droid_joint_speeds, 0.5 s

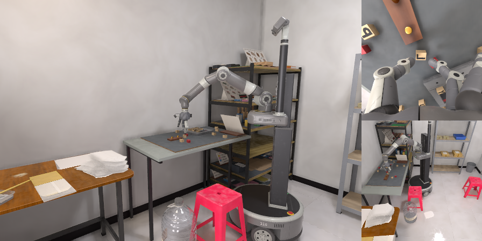R joints -25 54 -23 80 5 57 36, 709 99 75, 4 -5 -100, 59 -81 7, 33, tips 0 -29 176, 30 125 157, 0 27 178, -30 124 157. Torso joints 742. Base. Camera 27 1887 491, 37 -91 -17, -93 -37 -1

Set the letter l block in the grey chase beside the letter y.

[0.03, 0.09, 0.04, -0.02, 0.06, -0.09, 0.01, 0.73, 0.000, -0.004, 0.000, 0.000, 0.000, 0.000, 0.000, 0.003, 0.000, 0.000, 0.000, 0.000, 0.000, 0.000, 0.000, 0.000]
